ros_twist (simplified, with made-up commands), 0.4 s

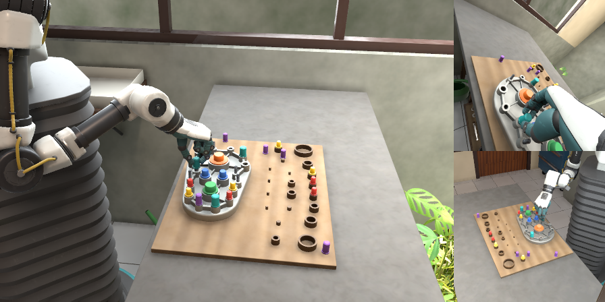R 345 -262 86, 6 0 -100, 100 -4 6, 10, tips 15 34 124, 24 59 125, 6 59 125, -10 43 56, -22 42 51. Base. Camera -125 -1140 687, 47 73 -50, 84 -54 0

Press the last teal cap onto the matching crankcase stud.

twist: {linear: {x: -0.002, y: 0.001, z: -0.036}, angular: {x: 0.00, y: 0.00, z: 0.00}}
gripper: {position: 0.000}
thumb: {thumb_x: 0.000, thumb_y: 0.000, thumb_z: 0.000}
index: {index_x: 0.000, index_y: 0.000, index_z: 0.000}
middle: {middle_x: 0.000, middle_y: 0.000, middle_z: 0.000}
ring: {ring_x: 0.000, ring_y: 0.000, ring_z: 0.000}
little: {little_x: 0.000, little_y: 0.000, little_z: 0.000}
cmd_vel: {linear: {x: 0.000, y: 0.000}, angular: {z: 0.000}}
